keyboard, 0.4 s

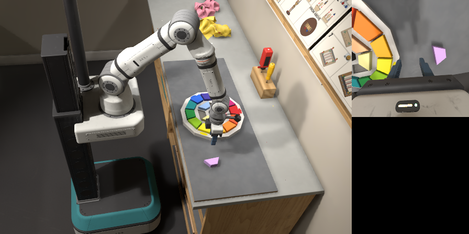R 242 1232 1010, 0 100 0, 2 0 -100, 49. Base. Camera 1311, 4 74 68, 100 -6 0

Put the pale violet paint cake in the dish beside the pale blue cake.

> f8 s75 q11
